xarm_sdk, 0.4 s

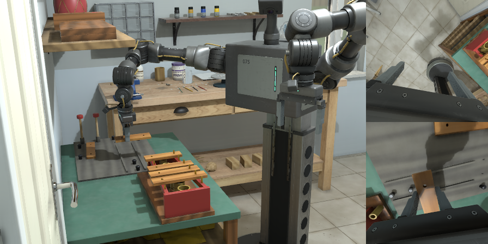R 444 -496 122, -6 -11 -99, -48 -87 13, 41. L 499 389 364, 0 0 -100, 0 -100 0, 110. Base. Camera 1559 967 740, -68 -67 -29, -70 72 -3
right.set_servo_cartesian([443.7, -495.9, 121.9, 172.8, -0.2, -28.9])
right.set_gripper_position(319)
left.set_servo_cartesian([499.3, 388.7, 364.0, -180.0, 0.0, 0.0])
left.set_gripper_position(850)
base.move(0.0, 0.0, 0.0)

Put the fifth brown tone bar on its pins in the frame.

right.set_servo_cartesian([473.6, -391.4, 150.2, 175.2, 0.0, -28.9])
right.set_gripper_position(262)
left.set_servo_cartesian([499.4, 389.0, 364.0, -180.0, 0.0, 0.0])
base.move(-0.1, 0.0, 0.0)
